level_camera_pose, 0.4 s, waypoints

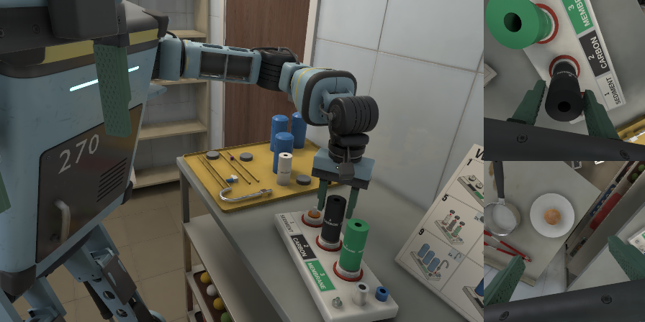R -120 104 222, 0 100 0, 30 0 95, 110. L 214 409 616, 1 100 0, -89 0 46, 49. Base. Camera 536, 2 44 90, 100 -4 0
R470526305500600500530500595110 L553602404501600500411500546049 B500500500

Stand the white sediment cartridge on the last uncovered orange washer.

L553593406
